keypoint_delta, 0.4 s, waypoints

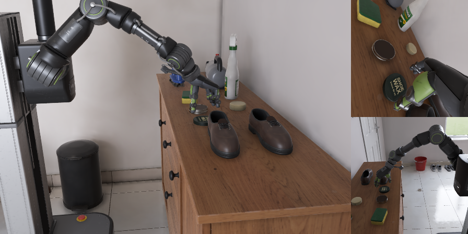R 98 381 1203, 6 99 -10, 81 1 58, 83, tips 16 -2 113, 26 99 110, 7 102 114, -12 46 63, -26 44 58. Camera 1242, -1 33 94, 100 2 0

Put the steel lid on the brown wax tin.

R498547500502501500503500500t500500500i500501500r500500500l500499501
